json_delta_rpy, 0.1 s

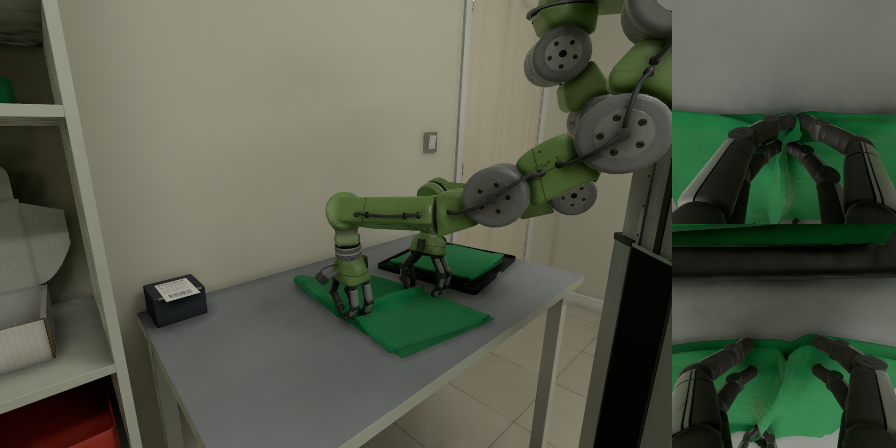R 351 -179 825, 10 17 -98, -87 50 0, 65, tips 18 -41 147, 18 41 147, -18 41 147, -18 -41 146. L 517 -12 820, -5 -10 -99, 73 -68 3, 1, tips 18 23 145, 18 6 142, -18 -8 147, -18 9 148. Base. Camera 396 747 1232, 20 -95 -24, -98 -20 -2

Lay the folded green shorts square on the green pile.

{"right": {"position": {"x": 0.0, "y": 0.1, "z": -0.4}, "rotation": {"roll": 0.1, "pitch": 0.0, "yaw": -0.5}}, "left": {"grip": 0.00}}
